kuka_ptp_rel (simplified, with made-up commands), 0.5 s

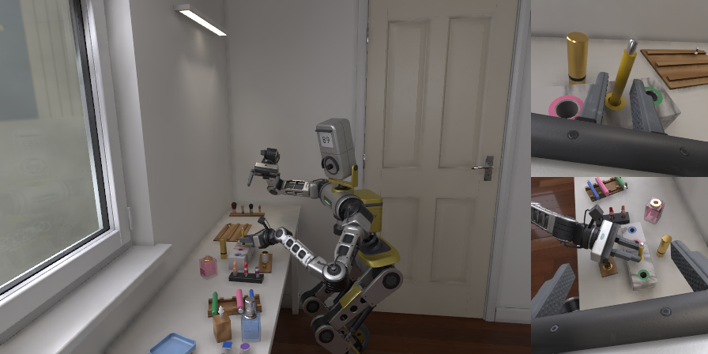R joints 85 38 -38 113 -84 82 1, 409 -50 298, 34 75 -57, 94 -31 14, 110. L joints 45 47 -54 123 -153 37 38, 506 53 84, 73 -63 -25, -65 -76 0, 26. Torso joints 218. Base. Camera 583 1533 678, -12 -97 -21, -99 13 -3

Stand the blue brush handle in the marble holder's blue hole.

L: PTP_REL {A1 -0.82, A2 4.92, A3 2.69, A4 4.61, A5 2.51, A6 1.35, A7 1.82}
